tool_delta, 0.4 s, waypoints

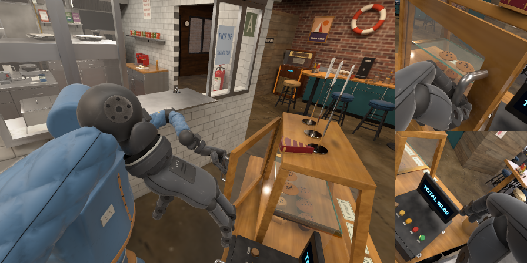R 6 290 220, 0 100 0, 100 0 -9, 96, tips 17 -13 122, 29 106 123, 6 107 125, -18 107 121. L 150 521 627, 40 58 -71, -87 0 -50, 0, tips 16 -43 122, 24 -50 125, 6 -46 123, -14 -43 57. Camera 620, 3 47 88, 100 -6 0

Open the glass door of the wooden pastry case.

R501500500500500500500 L445515419485494512500t507465479i498523488m500516489r500500500
